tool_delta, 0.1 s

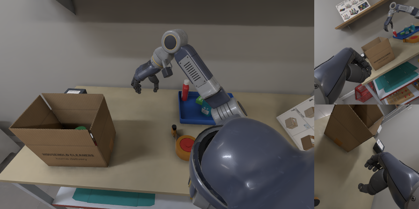R -42 361 512, 7 97 22, -100 7 3, 52, tips 15 13 124, 21 81 126, 4 81 126, -13 81 122, -28 83 109. L -499 278 -72, 29 86 42, -15 47 -87, 0, tips 15 -41 123, 21 -51 125, 5 -50 125, -13 -51 122, -28 -53 109. Base. Head -45 41. Camera 631, 0 65 76, 100 0 0

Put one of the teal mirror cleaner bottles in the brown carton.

R475449522498497501501t500500500i500500500m500500500r500500500l500500500 L500500500t500498500i500503499m500501500r500500500l500500500 B500500500 E500500
